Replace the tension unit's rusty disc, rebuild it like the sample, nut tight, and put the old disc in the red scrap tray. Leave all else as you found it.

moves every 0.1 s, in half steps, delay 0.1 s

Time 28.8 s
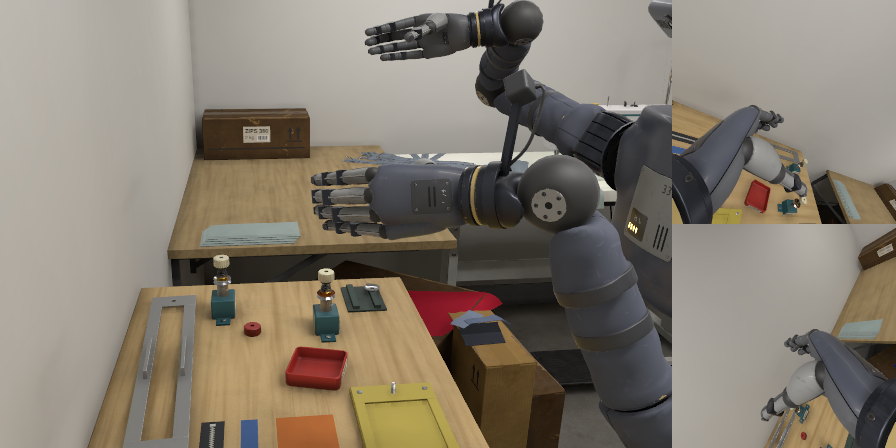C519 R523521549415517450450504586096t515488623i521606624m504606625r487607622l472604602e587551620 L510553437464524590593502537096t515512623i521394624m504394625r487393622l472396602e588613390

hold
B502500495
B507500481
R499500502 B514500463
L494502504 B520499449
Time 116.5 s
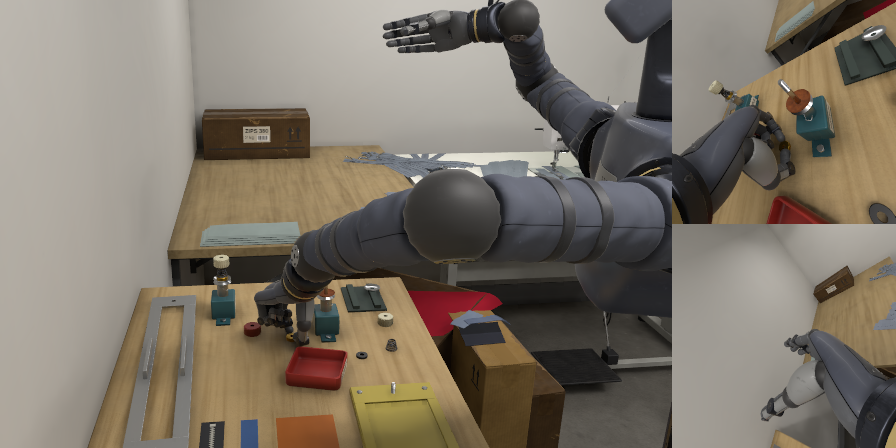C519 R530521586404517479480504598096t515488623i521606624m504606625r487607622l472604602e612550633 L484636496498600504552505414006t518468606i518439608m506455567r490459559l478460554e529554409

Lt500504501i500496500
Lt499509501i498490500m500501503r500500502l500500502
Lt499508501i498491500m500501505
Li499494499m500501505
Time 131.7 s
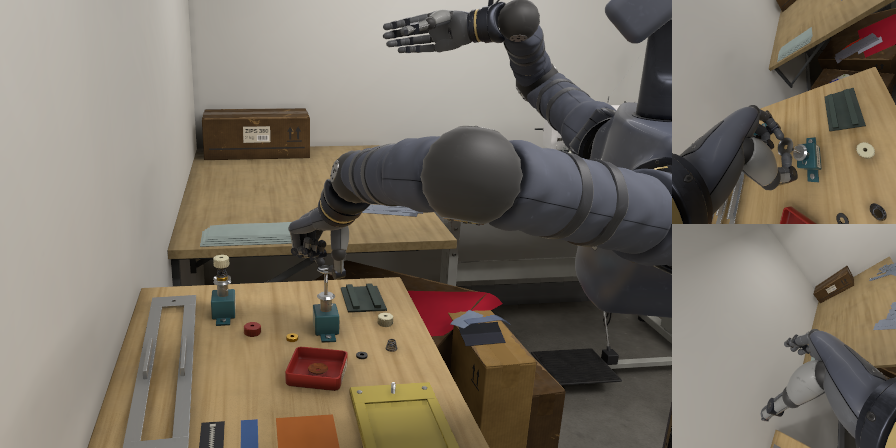C519 R530520586404517479480504598096t515488623i521606624m504606625r487607622l472604602e612550633 L497610504497600504552505415014t518474606i517435608m506456566r490459559l479459554e532543407

L502508501t499499500i501505498r499499500l500500499
L502510501e499498504
L500512500e499498504
L500514500
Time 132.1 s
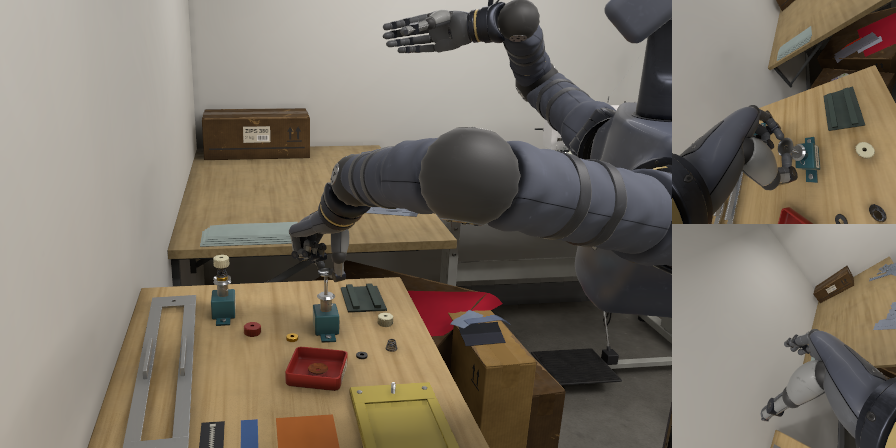C519 R530520586404517479480504598096t515488623i521606624m504606625r487607622l472604602e612550633 L497612505498600504552504415014t517474607i518435608m506456566r490458559l478459553e532543408

L500524500
L500532500
L500532500
L500528500
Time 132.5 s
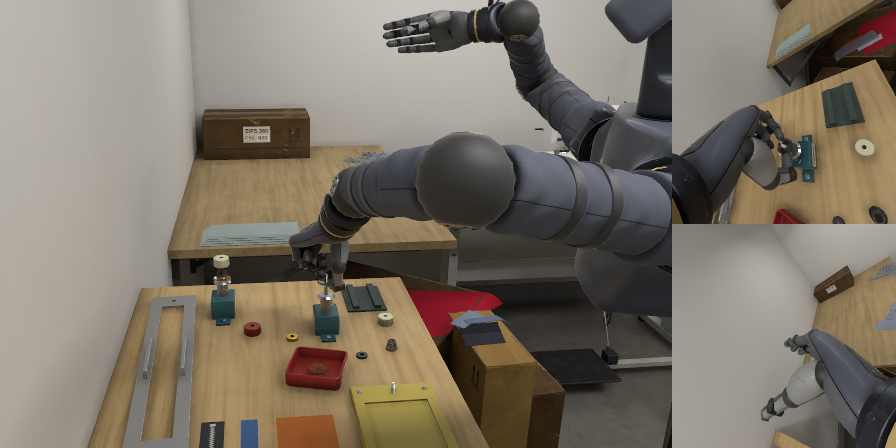C519 R530521586404517479480504598096t515488623i521606624m504606625r487607622l472604602e612550633 L497618505498600504552504415014t517474607i518435608m506456566r490458559l478459553e531546409

L500516500
hold
hold
hold
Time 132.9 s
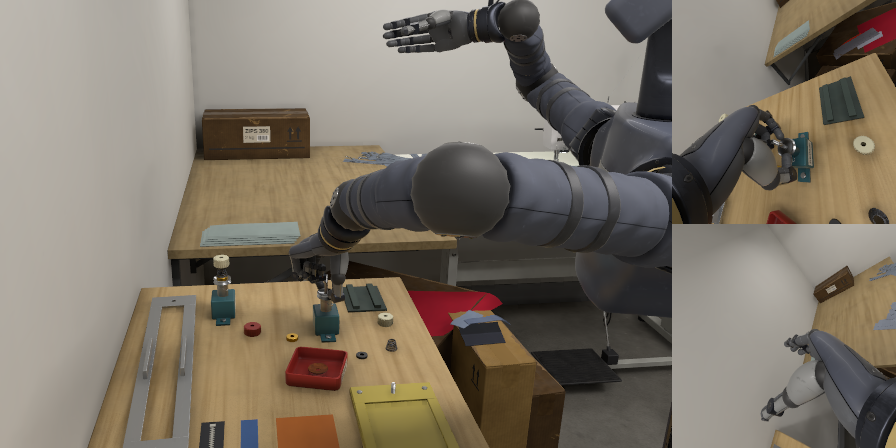C519 R530520586404517479480504598096t515488623i521606624m504606625r487607622l472604602e612550633 L497621505497600504552505415014t517474607i518435608m506456566r490458559l478459553e531547409

Li501503498
Lt500499500i500501500
Lt500501500i500499500
Lt500503500i500498500
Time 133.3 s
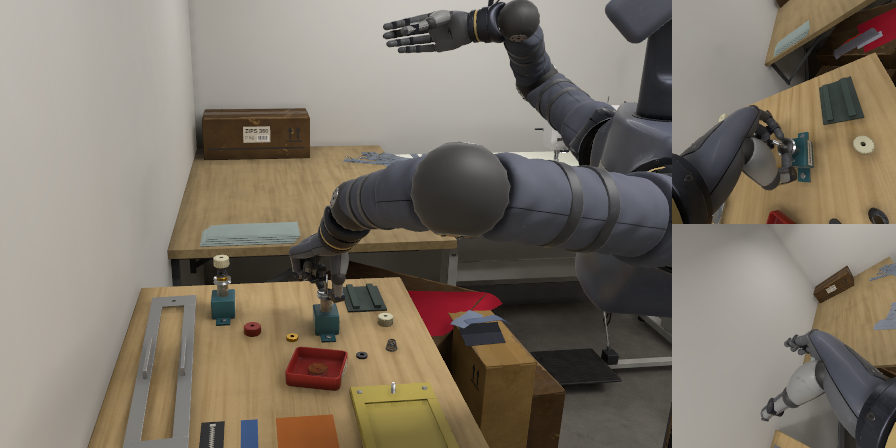C519 R530521586404517479480504598096t515488623i521606624m504606625r487607622l472604602e612550633 L497621505498600504552505415014t517474607i518435608m506456566r490458559l478459553e531547409

Lt500504500i500496500
Li499495500m500500502r500500501l500500501
Lt500500499m500501505r500502503l501502503
Lm500501505r500502504l501502503
